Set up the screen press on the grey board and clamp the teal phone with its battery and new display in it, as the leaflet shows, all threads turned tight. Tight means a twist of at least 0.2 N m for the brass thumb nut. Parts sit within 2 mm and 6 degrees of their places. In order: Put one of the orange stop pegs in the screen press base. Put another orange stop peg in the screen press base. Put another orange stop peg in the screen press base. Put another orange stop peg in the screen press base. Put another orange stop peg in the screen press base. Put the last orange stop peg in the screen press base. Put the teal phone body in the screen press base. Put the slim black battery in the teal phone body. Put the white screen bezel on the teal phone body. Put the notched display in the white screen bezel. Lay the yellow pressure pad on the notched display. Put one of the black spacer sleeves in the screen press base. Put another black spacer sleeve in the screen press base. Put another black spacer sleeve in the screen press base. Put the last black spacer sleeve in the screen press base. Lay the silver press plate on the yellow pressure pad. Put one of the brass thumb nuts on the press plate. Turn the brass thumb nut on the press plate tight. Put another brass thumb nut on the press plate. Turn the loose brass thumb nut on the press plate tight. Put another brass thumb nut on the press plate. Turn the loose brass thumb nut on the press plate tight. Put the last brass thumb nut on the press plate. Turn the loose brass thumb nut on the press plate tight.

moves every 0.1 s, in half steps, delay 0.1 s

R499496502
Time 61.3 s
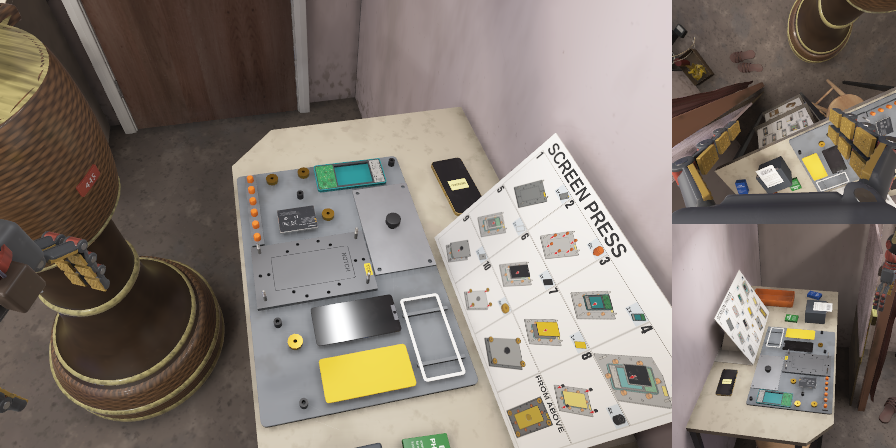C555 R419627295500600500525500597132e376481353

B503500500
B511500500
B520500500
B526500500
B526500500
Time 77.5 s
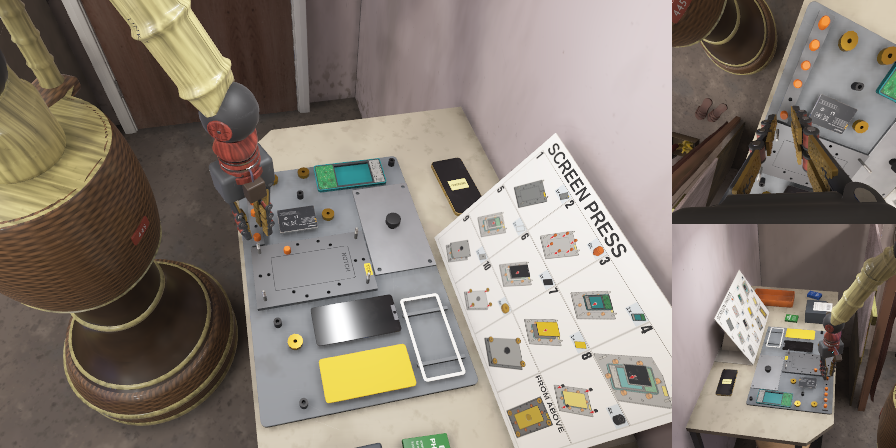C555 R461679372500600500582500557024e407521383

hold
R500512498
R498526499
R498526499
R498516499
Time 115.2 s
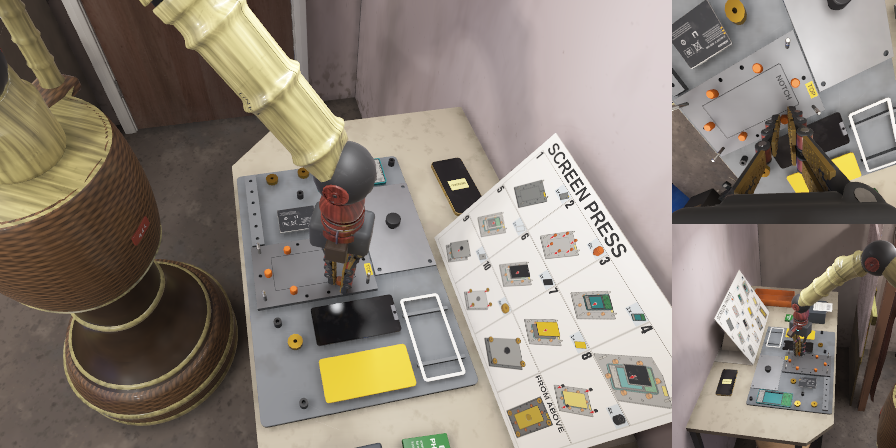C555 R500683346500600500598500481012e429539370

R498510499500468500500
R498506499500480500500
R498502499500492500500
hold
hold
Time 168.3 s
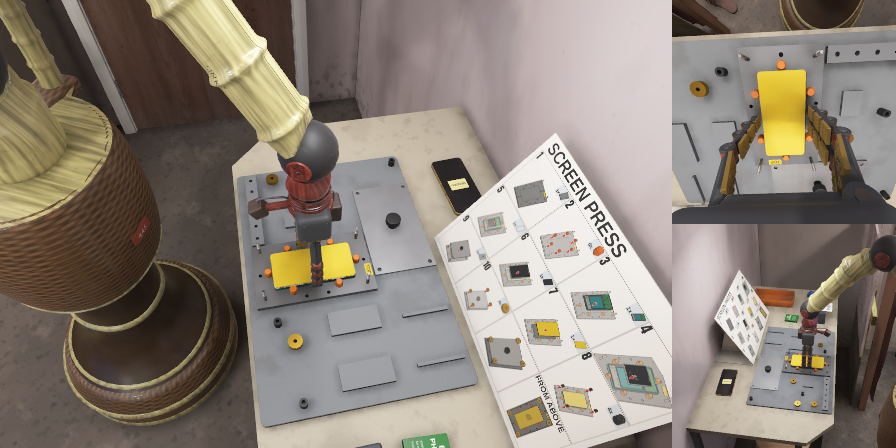C555 R488678355500600500482500598077e421530375

R469448452
R460462432500500500460
R455482421500500500460
R457496420500500500466
R461500429
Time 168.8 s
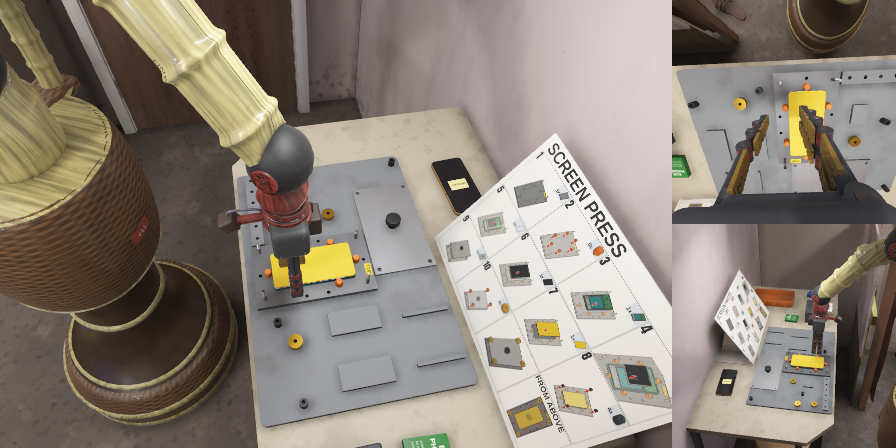C555 R479671338501600501482500598040e413526368

R467504444
R473508459
R481510476
R491508488
R495504497
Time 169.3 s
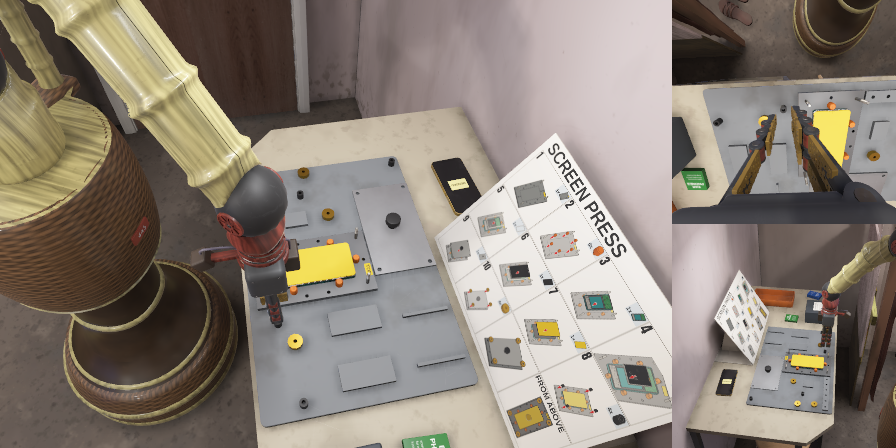C555 R474674328501600500482500598024e411527362

R498500500
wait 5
R499498502
hold
hold
hold
R498514500
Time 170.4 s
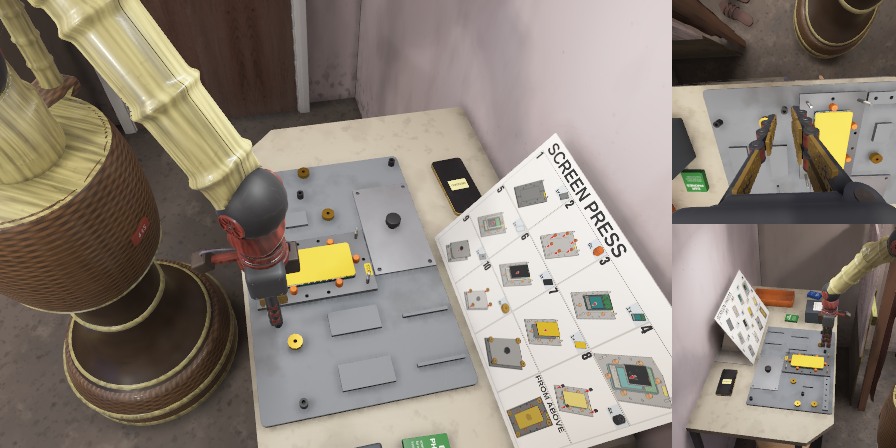C555 R474674328500600500482500598024e412527362

R498534500
R498546500
R500544500
R499532502
R497518503
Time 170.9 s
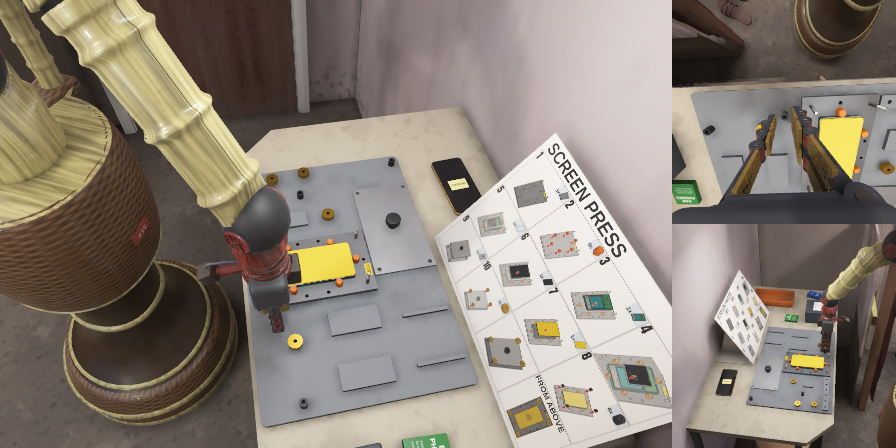C555 R474684328500600500482500598024e417533360

R496506501
hold
hold
R500496500500500500484
hold
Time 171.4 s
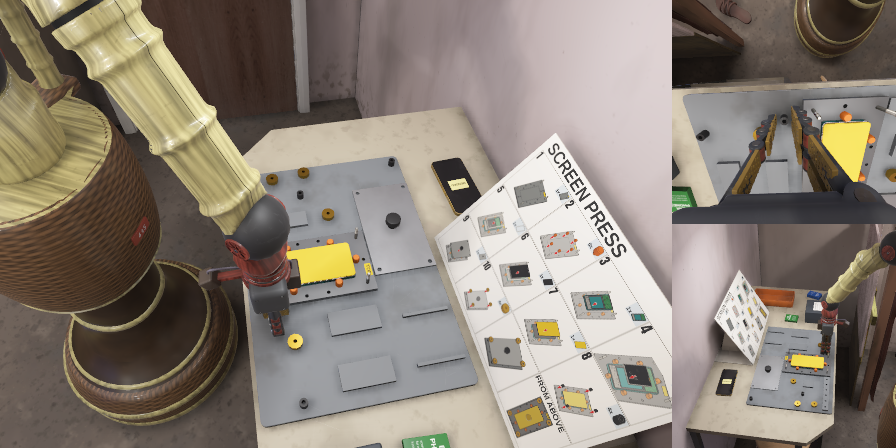C555 R474686328500600500482500598024e417534359

hold
hold
hold
hold
hold
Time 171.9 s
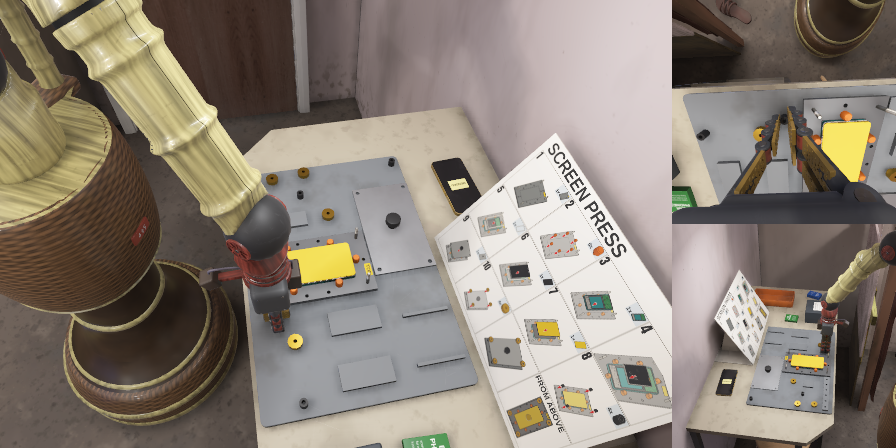C555 R474686328500600500482500598011e417534359

hold
R499498502500500500496
hold
hold
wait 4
R498480500
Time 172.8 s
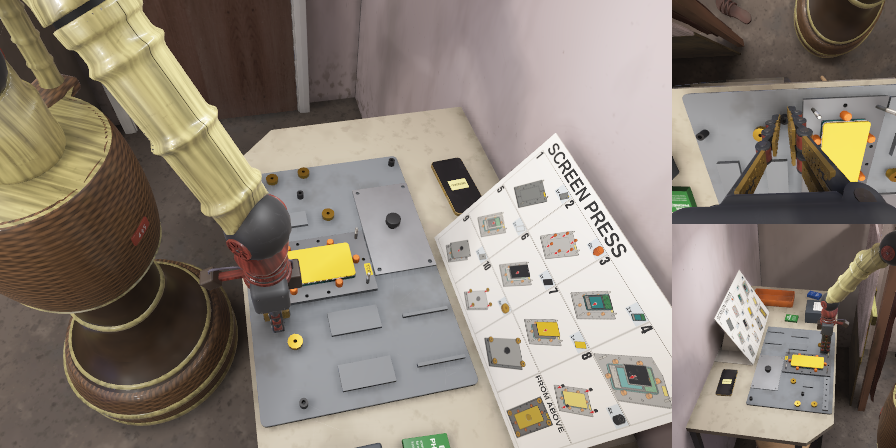C555 R474686328500600500482500598011e418534359

R496462501
R495438505500492500500
R489428515500482500500
R485436529500478500500
R476462543500478502500
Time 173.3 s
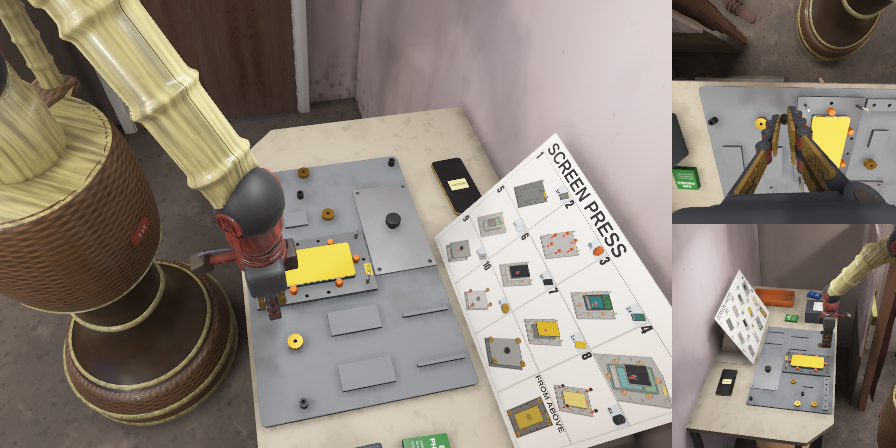C555 R472672331501600500472500596011e410525365

R476488543500478502500
R480504536500476500500
R487512522502476500500
R494510510502478500500
hold
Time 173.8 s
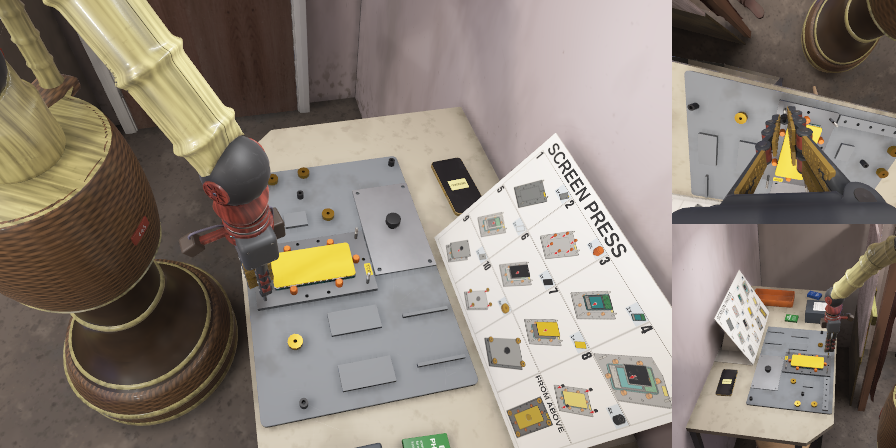C555 R468673339500600500453500588011e408523368

R498500499500496500500
hold
R496496501
hold
hold
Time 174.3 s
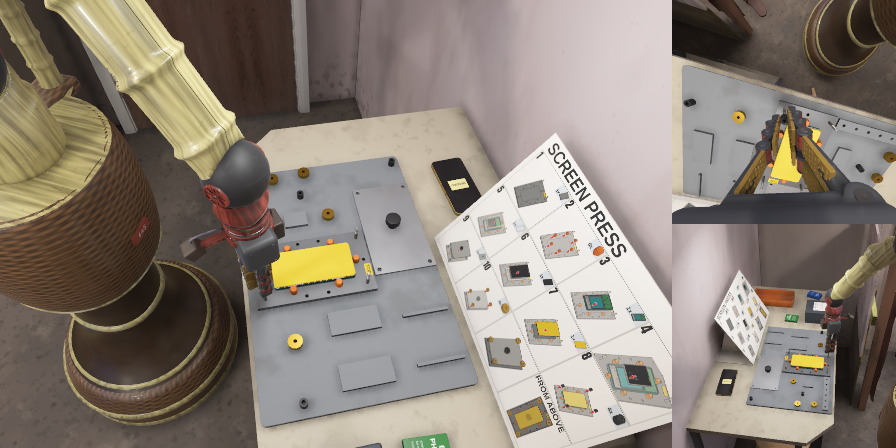C555 R468673338500600500451500587011e408523368

hold
R498502500
R498506500500496500500
R498508500500484500500
R500506500500470500500
R498504500500464500500
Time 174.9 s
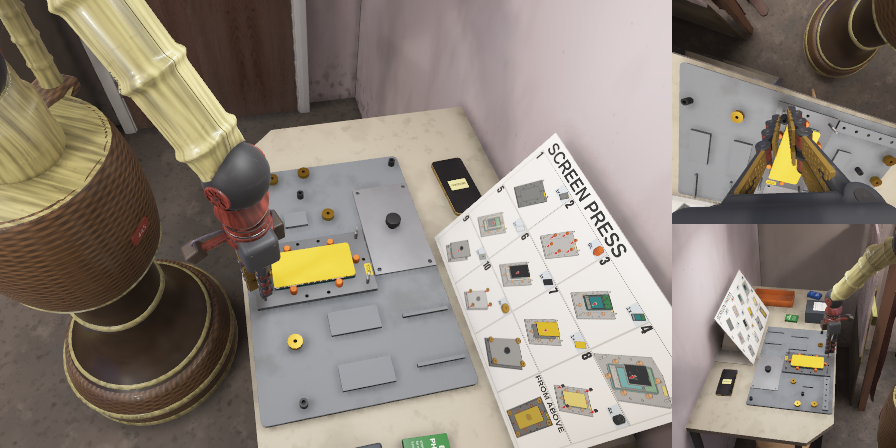C555 R468675338500600500445500583011e409524368

R498500500500466498500
R498498500500478498500
hold
hold
hold
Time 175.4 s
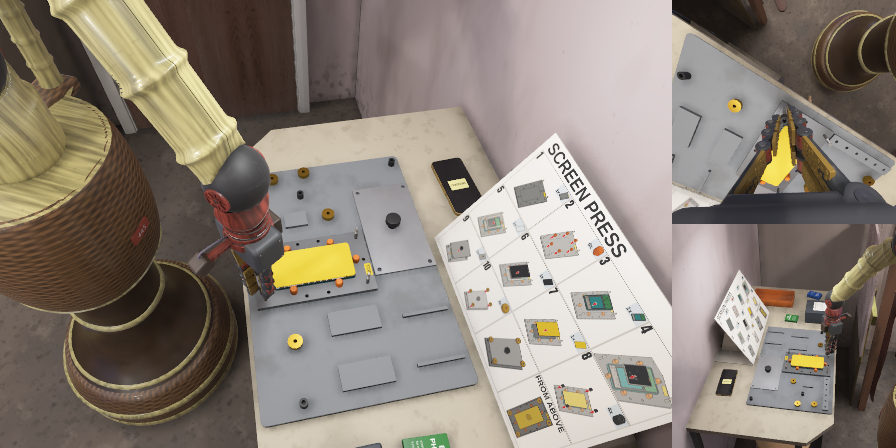C555 R468676338501600500429500571011e409524368

R498516500
R498532500
R498536500
R498528500
R499516502
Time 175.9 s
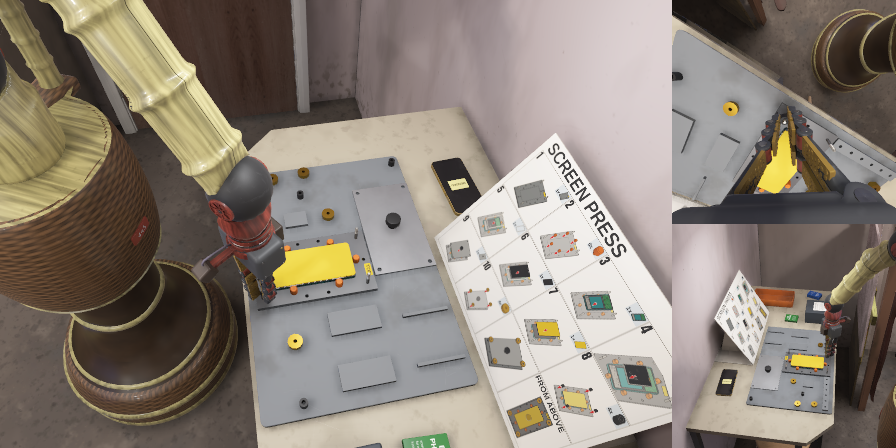C555 R468682338500600500429500571011e413528366

hold
hold
R498498500500500500510
R498498500500500500509
hold
hold
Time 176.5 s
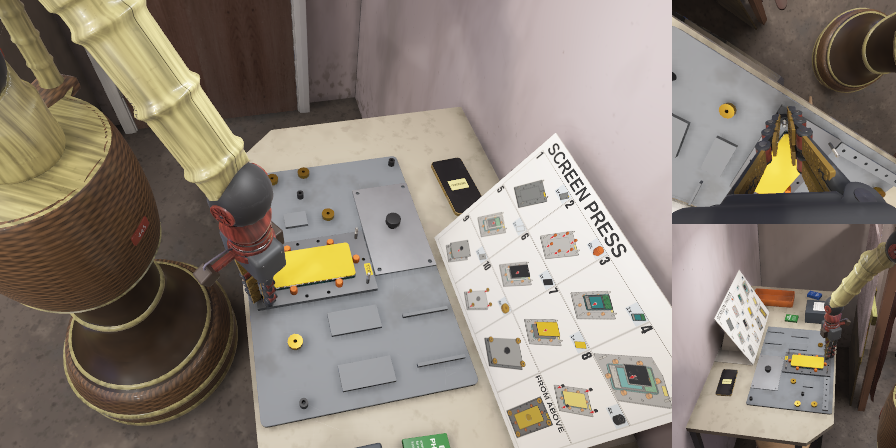C555 R468683338501600500429500571011e413529366

hold
hold
hold
hold
R498474500
R500452498
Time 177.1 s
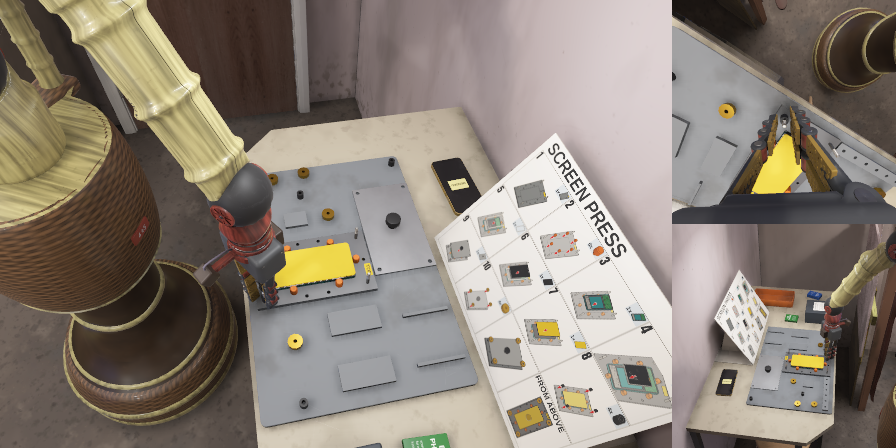C555 R468683339500600500429500571020e412528366

R503430489500504500500
R506426476500508502504
R521444445500518500500
R532474415500528500500
R538496399500534502500
